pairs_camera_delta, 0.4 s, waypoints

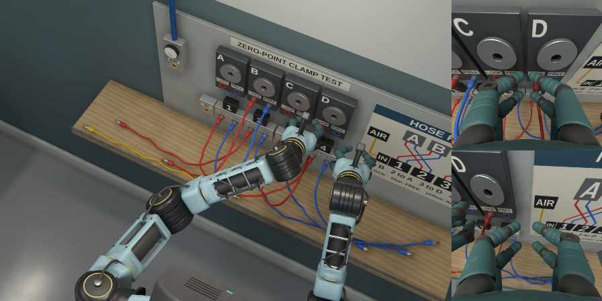R 322 18 1452, 27 -40 88, 94 29 -16, 17, tips 19 -17 131, 19 17 131, -19 17 131, -19 -17 131. L 214 -60 1498, 38 -40 83, 90 38 -22, 6, tips 19 11 131, 19 -11 131, -19 -13 131, -19 14 131. Base. Camera 1559, 2 -53 -85

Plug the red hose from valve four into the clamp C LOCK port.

R: position x=-23 y=-11 z=+6 rotation rx=+0.1 ry=+0.0 rz=-0.1 grip=+1 index index_x=+0 index_y=+0 index_z=+0 middle middle_x=+0 middle_y=+0 middle_z=+0 ring ring_x=+0 ring_y=+0 ring_z=+0 | L: position x=-143 y=-39 z=-21 rotation rx=+3.9 ry=-2.4 rz=-6.9 grip=-1 thumb thumb_x=+0 thumb_y=+0 thumb_z=+0 index index_x=+0 index_y=+1 index_z=+0 middle middle_x=+0 middle_y=+2 middle_z=+0 ring ring_x=+0 ring_y=-4 ring_z=+0
